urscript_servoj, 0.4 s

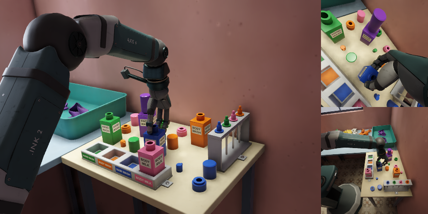R joints -14 36 74 62 3, 617 154 885, -47 -8 -88, 86 16 -48, 44, tips 15 15 124, 24 73 126, 7 74 125. Torso joints 469. Base. Camera 7 -395 1269, 71 61 -35, 63 -78 -7
servoj([-0.2402, 0.6276, 1.2836, 1.0858, 0.0599])
rq_move(138)
set_thumb([0.015, 0.015, 0.124])
set_index([0.024, 0.073, 0.126])
set_middle([0.007, 0.074, 0.125])
set_torso([0.469])
set_base([0.000, 0.000, 0.0000])

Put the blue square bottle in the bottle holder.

servoj([-0.2403, 0.6215, 1.2712, 1.1041, 0.0600])
rq_move(194)
set_thumb([0.017, 0.036, 0.121])
set_index([0.023, 0.064, 0.124])
set_middle([0.006, 0.064, 0.122])
set_base([0.000, 0.000, -0.0002])
